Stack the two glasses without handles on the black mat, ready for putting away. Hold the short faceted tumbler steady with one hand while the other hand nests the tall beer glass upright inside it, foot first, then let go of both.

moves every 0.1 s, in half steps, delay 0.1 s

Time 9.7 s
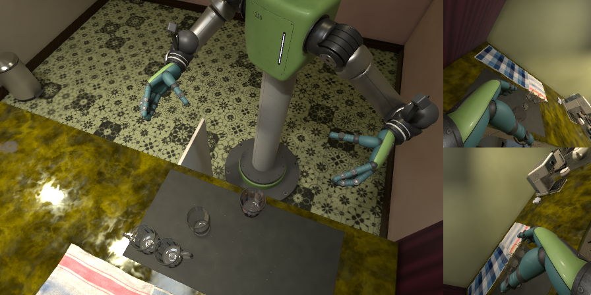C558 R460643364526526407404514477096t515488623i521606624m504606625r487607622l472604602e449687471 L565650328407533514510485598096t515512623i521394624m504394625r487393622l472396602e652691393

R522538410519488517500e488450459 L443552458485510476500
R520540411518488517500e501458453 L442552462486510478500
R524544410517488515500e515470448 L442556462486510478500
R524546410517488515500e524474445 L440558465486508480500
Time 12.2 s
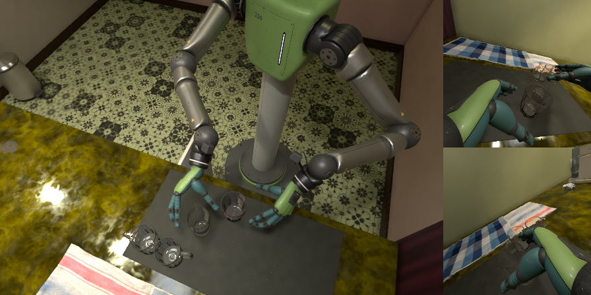C558 R477688308532554422407500462096t515488623i521606624m504606625r487607622l472604602e465663437 L520700321423562517522500598096t515512623i521394624m504394625r487393622l472396602e639686370

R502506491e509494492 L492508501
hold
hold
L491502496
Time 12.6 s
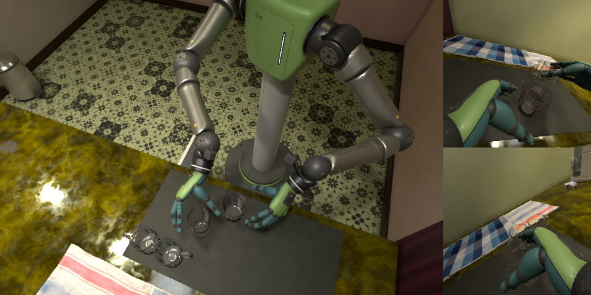C558 R478690307532554422407500462096t515488623i521606624m504606625r487607622l472604602e466662436 L518701321423562517522500598096t515512623i521394624m504394625r487393622l472396602e638687370

L480502490
L464502482
L455502478
L453500487
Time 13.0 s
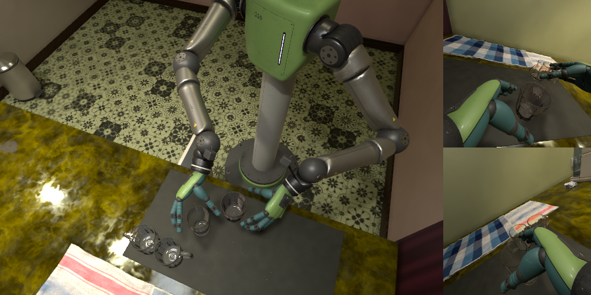C558 R478690307531554422407500463096t515488623i521606624m504606625r487607622l472604602e466662436 L512702318423562517522500598096t515512623i521394624m504394625r487393622l472396602e631691367

L456500496
L467500500
L478500502
hold
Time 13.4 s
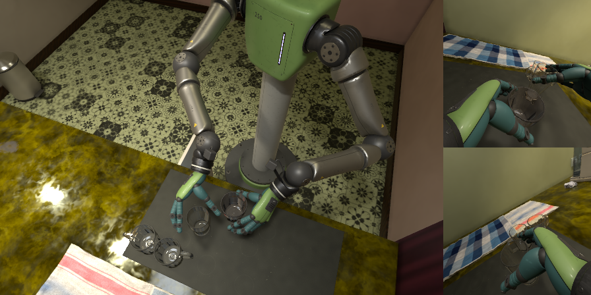C558 R478690307531554422407500463096t515488623i521606624m504606625r487607622l472604602e466662436 L504702317423562518522500598096t515512623i521394624m504394625r487393622l472396602e623694365

hold
L500500500
hold
Rt500502501i500498501m500497500r500497500l500498501 Li500502501m500503500r500503500l500502501
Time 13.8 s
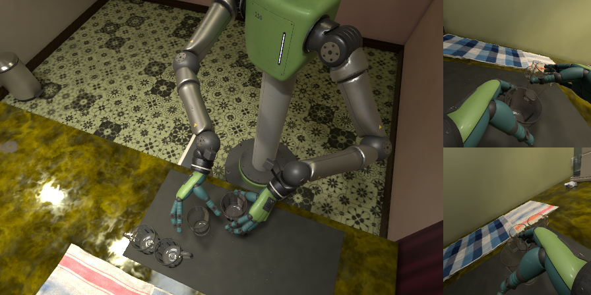C558 R478690307531554422407500463096t515488623i521606624m504606625r487607622l472604602e466662436 L503702317423562517522500598096t515512623i521394624m504394625r487393622l472396602e622695365

Rt500505501i500495501m500495500r500495500l500497502 Li500505501m500505500r500505500l500503502
Rt500504501m500495500r500495500 Lm500505500r500505500
Rt500506501i500494500m500495500r500495500 Li500506500m500505500r500505500
Rt500506500i500495500m500495500r500495500l500497502 Li500505500m500505500r500505500l500503502
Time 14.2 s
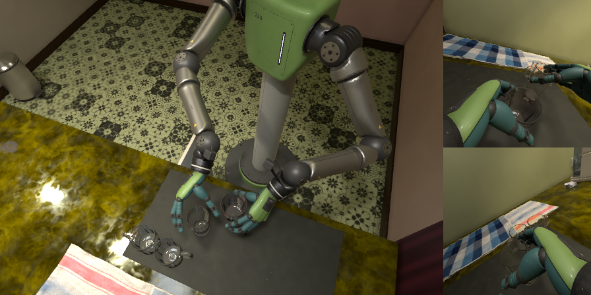C558 R478690307531554422407500463092t515493624i521599625m504601625r488601622l472601604e466662436 L503702317423562517522500598096t515512623i521401625m504400625r488399622l472399604e622695365

Ri500495500m500495500r500495500l500496502 Li500505500m500505500r500505500l500504502
Rt500504500i500495500m500495500r500495500 Li500505500m500505500r500505500
Rt500505500i500495500m500495500r500495500 Li500505500m500505500r500505500l500502501
Rt500506500i500495500m500495500r500495500l501498501 Li500505500m500505500r500505500l500502501
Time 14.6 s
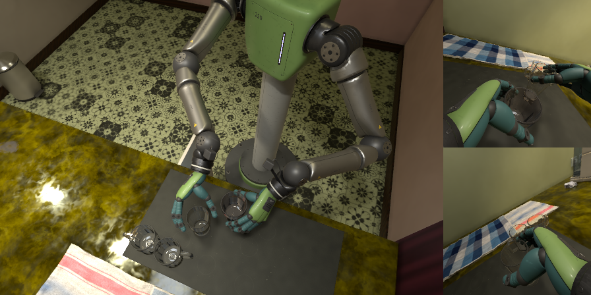C558 R478690307531554422407500463078t515500624i521592625m504594625r488594622l472598606e466662436 L503702317423562517522500598091t515513623i521408625m504406625r488406622l472402606e622695365

Ri500495500m500495500r500495500 Li500505500m500505500r500505500
Rt500505500i500495500m500495500r500495500l500498501 Li500505500m500505500r500505500l501503501
Rt500505500i500495500m500495500r500495500l500496502 Li500505500m500505500r500505500l501504502
Rt500505500i500495500m500495500r500495500 Li500505500m500505500r500505500
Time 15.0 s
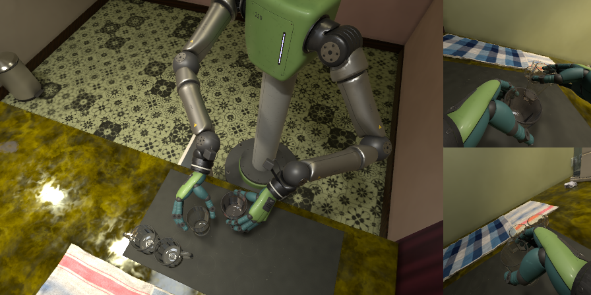C558 R478690307531554422407500463066t515506624i521586625m504588625r488588622l472595607e466662436 L503702317423562517522500598085t515513623i521414625m504412625r488412621l472406607e622695365

Rt500504500i500495500m500495500r500495500l500496502 Li500505500m500505500r500505500l500504502
Rt500499500i500495500m500495500r500495500l500497501 Li500505500m500505500r500505500l500508501
Ri500499500m499500500r500495500l500496501 Li500505500m500505500r500505500l500507501
Rt500509500i500497500m500499500r500495500l500492500 Li501500500m500505500r500505500
